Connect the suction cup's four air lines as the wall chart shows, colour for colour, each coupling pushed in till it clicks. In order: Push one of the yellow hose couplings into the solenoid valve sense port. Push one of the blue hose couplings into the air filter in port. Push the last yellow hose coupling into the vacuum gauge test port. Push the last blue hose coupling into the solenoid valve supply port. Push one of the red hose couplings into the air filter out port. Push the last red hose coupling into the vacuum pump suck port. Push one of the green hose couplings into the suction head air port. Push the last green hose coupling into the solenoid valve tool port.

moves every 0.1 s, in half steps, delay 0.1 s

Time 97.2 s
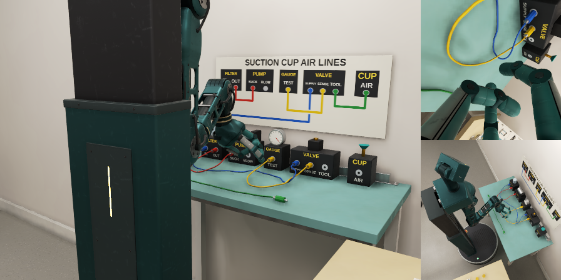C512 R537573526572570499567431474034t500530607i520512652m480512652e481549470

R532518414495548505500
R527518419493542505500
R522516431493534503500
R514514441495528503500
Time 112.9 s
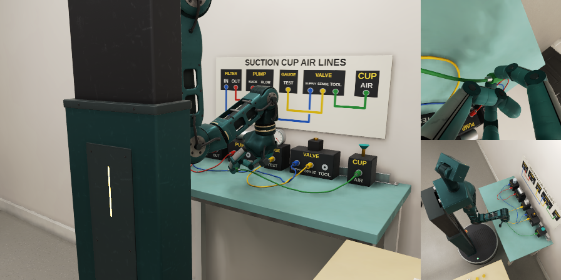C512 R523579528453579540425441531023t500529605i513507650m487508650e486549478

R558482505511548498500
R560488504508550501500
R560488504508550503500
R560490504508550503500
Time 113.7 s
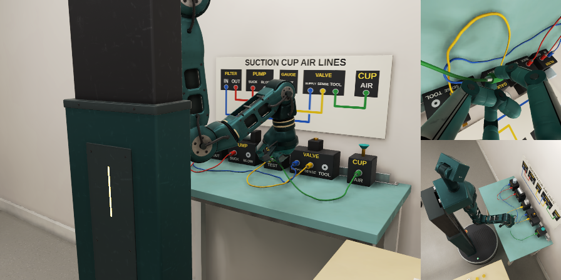C512 R550573531493571570464433565023t500530605i513507650m487508650e493549481

R558498505505548509500
R558500505507550509500
R558502507507550507500
R558502507505550507500
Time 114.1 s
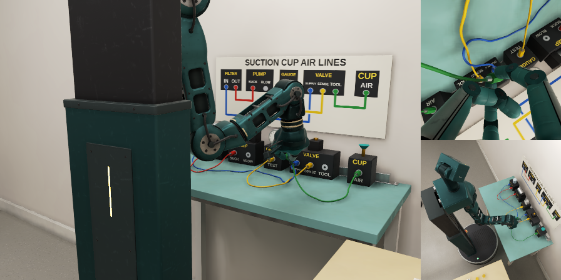C512 R563572533515568571494429570023t500530605i513507650m487508650e498548482

R556502507505548507500
R552502506505544507500
R548504506503540507500
R541502507501534506500
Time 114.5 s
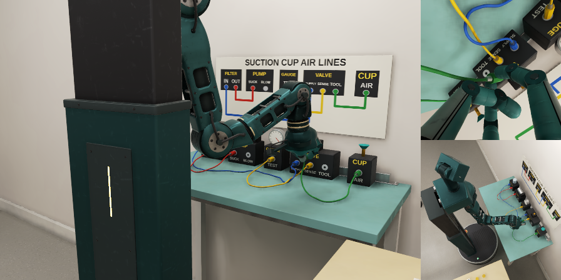C512 R575573534535567565520427565023t500530605i513507650m487508650e503547485

R534502505501528506500
R526500502501522504500
R518500501502518502500
R510500502
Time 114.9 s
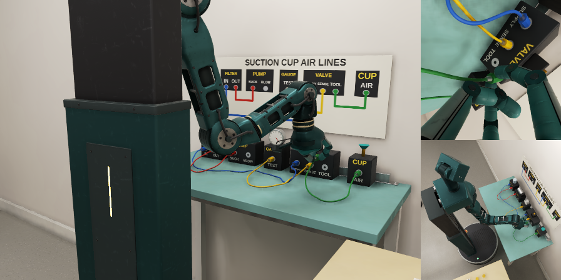C512 R582573535544568558536427559023t500529605i513507650m487508650e507546487

hold
hold
hold
R500510500500502502500
R502522502499502506500
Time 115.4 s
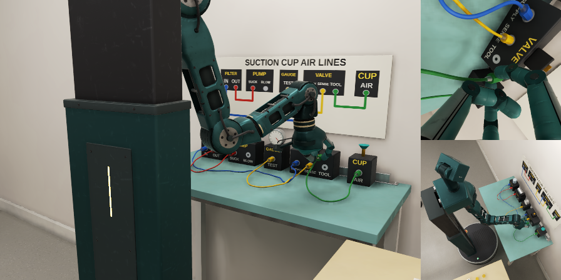C512 R583574535546568557537427557023t500530605i513507650m487508650e507545487

R501532504497502508500
R501536504496502510500
R503534505496502510500
R505526505497502508500
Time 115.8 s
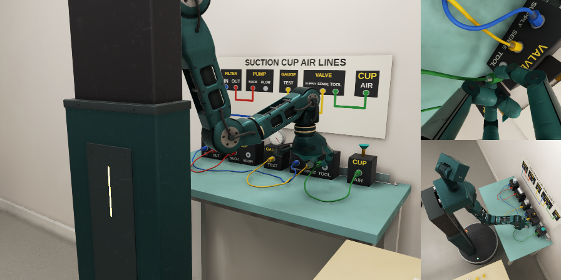C512 R583580536543572555542430558023t500529605i513507650m487508650e508545488

R507516509497502504500
R508510513
R513504520
R520500526
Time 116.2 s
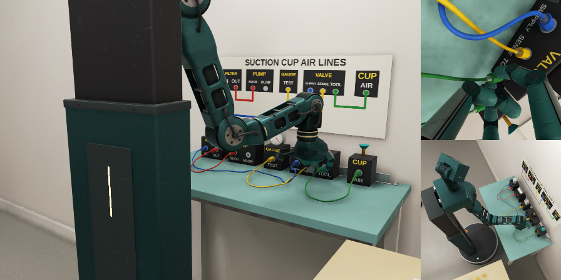C512 R585584538541574553545433559023t500530605i513507650m487508650e511544490

R522498528
R522498528
R518498525
R518498525t500500502
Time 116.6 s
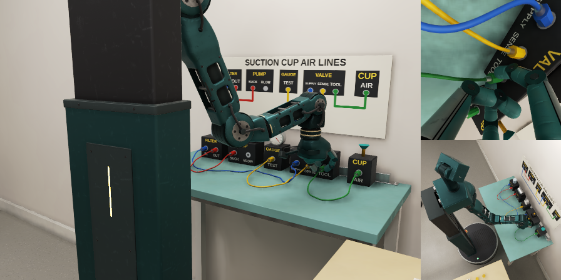C512 R588584542541575553546433559023t500530605i513507649m487508650e515542493

R518500523
R514502516t500500499
R505498505
R499498496
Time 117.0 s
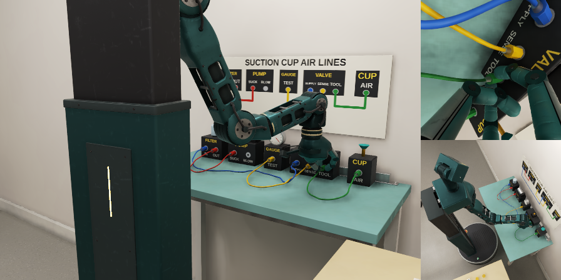C512 R589584543541574553545433559023t500530605i512507649m487508650e516542494

R499500496
hold
hold
hold
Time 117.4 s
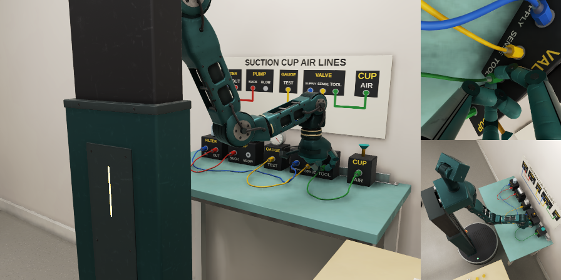C512 R589584543541574553545433559023t500530604i513507649m487508650e515542493

hold
hold
hold
hold
hold
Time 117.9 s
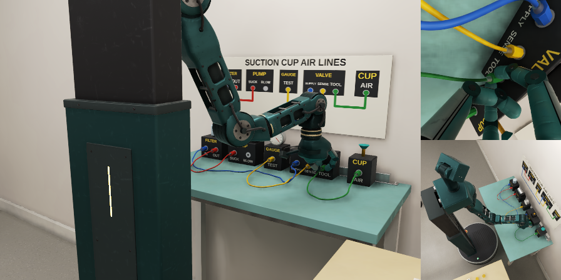C512 R589584543541574553545432559023t500530604i513507649m487508650e515542493

Rt500499500i508505499m492505499
hold
R500498498t500500501i508505498m492505498
Ri509505500m492505500
Rt500501502i503502503m498501503
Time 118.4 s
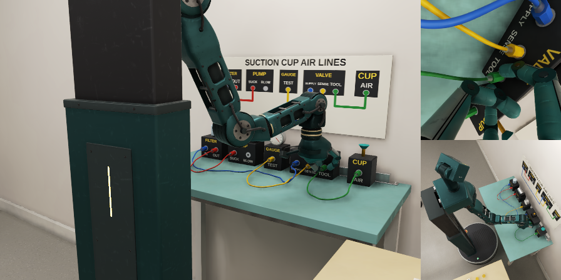C512 R589584543541574553545433559036t500529605i521512648m478513648e515542493

Ri499500504m501500504
Rt500500501
Ri497498502
hold
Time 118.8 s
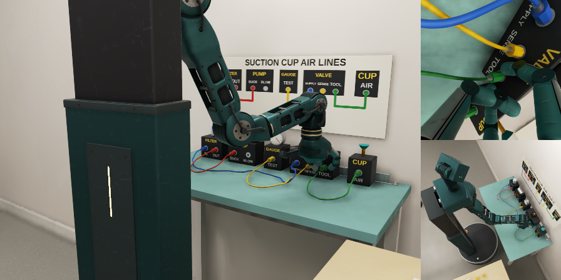C512 R589584543541574553545433559037t500530606i522512652m478513652e515542493

Rm501499500
hold
hold
hold
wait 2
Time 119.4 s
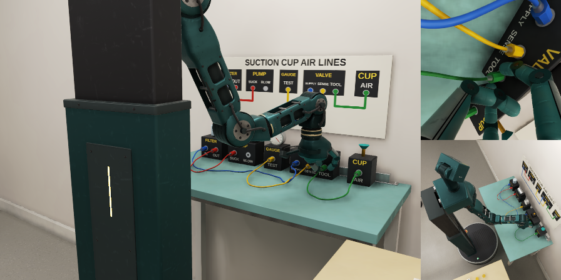C512 R589584543541574553545433559035t500530606i520512652m480512652e515542493

R500500502
hold
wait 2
R495482493503500494500
R488462486506500489500
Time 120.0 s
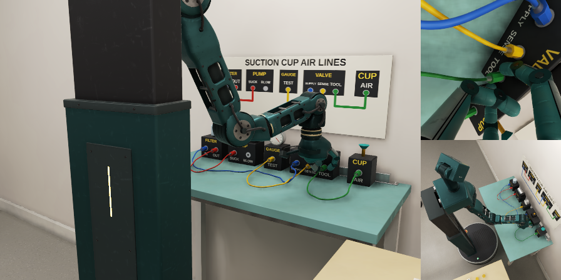C512 R588583543542573554544431558034t500529606i520512652m480512652e514542492

R482446477507500485500
R479440470507500485500
R477446468506500487500
R478460472506500491500
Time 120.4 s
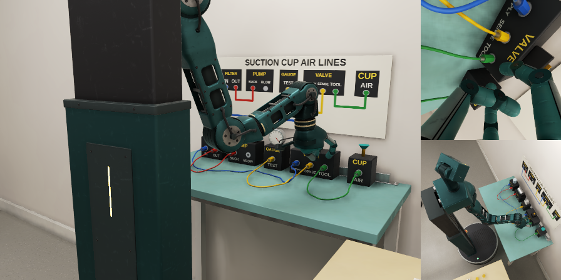C512 R585572538549566557537425555034t500530606i520512652m480512652e509545489

R486478484
R497492495
hold
hold
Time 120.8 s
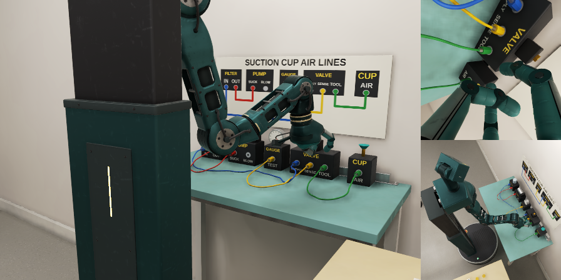C512 R583568535551564558535423554034t500529606i520512652m480512652e505546487

R488494484504500490500t500487522i496498500m504498500
R477488468505500485500t500452543i501501500m499500500
R468484460504500487500t500446539i506504500m494504500
R470482461501500492500t500453522i512507500m488507500
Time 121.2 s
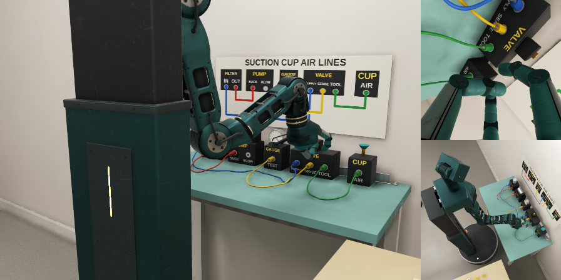C512 R579565529555558559529419552022t500491646i521512652m479512652e497548483

R472484463499500494500t500470506i515509500m485509500
R475486466t500477502i516509500m484509500
R480488472498500498500t500480501i516509500m484509500
R485490479t500480501i516509500m484509500
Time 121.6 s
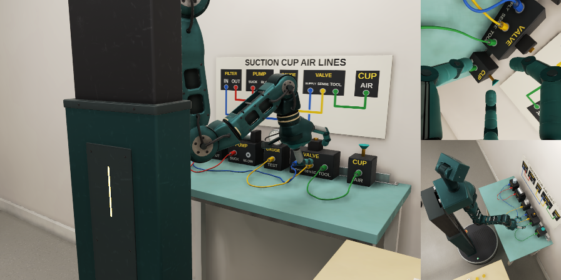C512 R573562522557557559526419552073t500455652i539522653m461522652e491549480

Rt500481500i516509500m484509500
R498500498t500482500i516509500m484509500
Rt500482500i516509500m484509500
R500500500t500482500i516509500m484509500
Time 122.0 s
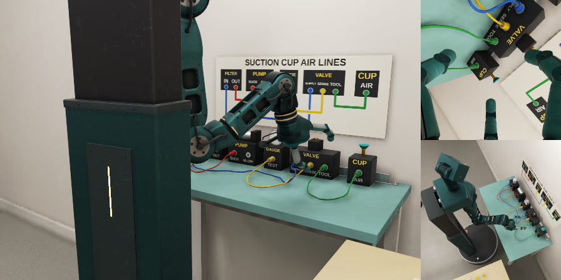C512 R572562521557557559526419553119t500431653i558534653m442534653e490549479

Rt500486500i515508499m485508499
Rt500492499
Rt500495500
Rt500498500m499501500
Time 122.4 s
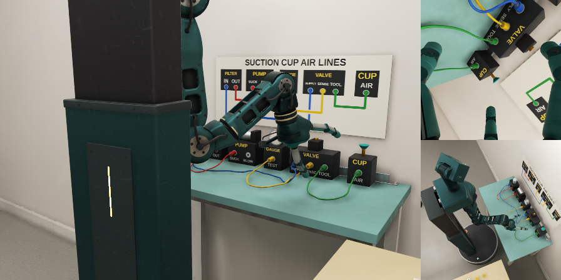C512 R572562521557557559526419553148t500416652i573542652m427542652e490549479

hold
hold
hold
hold
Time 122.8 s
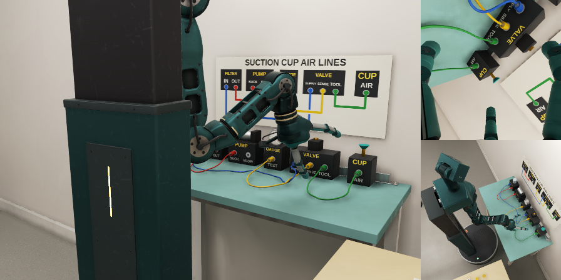C512 R572562521557557559526419553148t500416653i573542652m427542652e490549479

hold
hold
hold
hold
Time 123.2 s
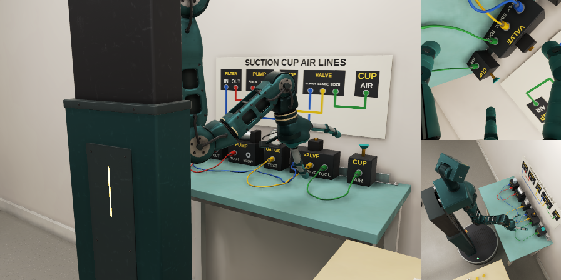C512 R572562521557557559526419553148t500416653i573542652m427542652e490549479

done
